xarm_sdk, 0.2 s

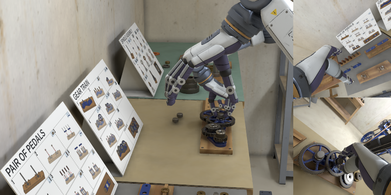R 390 -436 87, 0 0 -100, -100 -5 0, 20, tips 15 28 125, 24 63 126, 7 63 126, -10 40 66, -21 39 60. L 440 337 418, 0 0 -100, -100 0 0, 96, tips 15 12 123, 21 -106 124, 4 -106 125, -13 -107 122, -28 -104 102. Base. Camera 422 1222 727, 13 -93 -33, -99 -14 -2
right.set_servo_cartesian([389.8, -435.7, 86.8, 180.0, 0.1, -87.0])
right.set_gripper_position(177)
right.move_thumb(15.3, 27.8, 124.7)
right.move_index(23.9, 62.6, 126.3)
right.move_middle(6.7, 63.1, 125.7)
right.move_ring(-10.3, 40.3, 65.6)
right.move_little(-21.4, 39.0, 59.6)
left.set_servo_cartesian([440.1, 337.1, 417.6, 180.0, 0.0, -90.0])
left.set_gripper_position(850)
left.move_thumb(15.1, 12.0, 123.1)
left.move_index(21.1, -105.7, 124.2)
left.move_middle(4.0, -106.2, 125.3)
left.move_ring(-12.5, -106.9, 121.5)
left.move_little(-28.1, -104.4, 102.2)
base.move(0.0, 0.0, 0.0)

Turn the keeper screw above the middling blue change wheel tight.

right.set_servo_cartesian([390.2, -435.5, 86.6, 180.0, 0.1, -87.0])
right.set_gripper_position(28)
right.move_thumb(16.3, 39.7, 121.6)
right.move_index(22.9, 57.3, 124.1)
right.move_middle(5.7, 60.0, 123.5)
right.move_ring(-10.3, 40.3, 62.6)
right.move_little(-20.4, 39.0, 56.6)
left.set_servo_cartesian([440.0, 337.0, 417.3, 180.0, 0.0, -90.0])
base.move(0.0, -0.1, 0.0)
